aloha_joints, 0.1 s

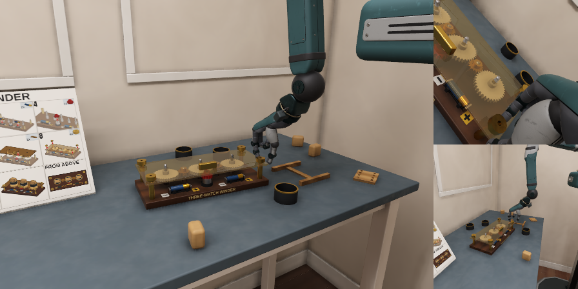R joints -9 67 122 -46 0, 473 82 85, 0 0 -100, 99 16 0, 16, tips 16 26 124, 14 72 126, 7 43 74. Torso joints 907. Base. Camera -186 591 385, 84 -45 -31, -48 -88 1
[-0.161, 1.166, 2.136, -0.804, 0.003, 0.17, 0.016, 0.026, 0.124, 0.014, 0.072, 0.126, 0.007, 0.043, 0.074, 0.907, 0.000, 0.000, 0.000]

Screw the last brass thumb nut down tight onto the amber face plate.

[-0.171, 1.167, 2.114, -0.785, 0.002, 0.15, 0.015, 0.026, 0.124, 0.016, 0.067, 0.125, 0.006, 0.043, 0.074, 0.907, 0.000, 0.000, 0.000]
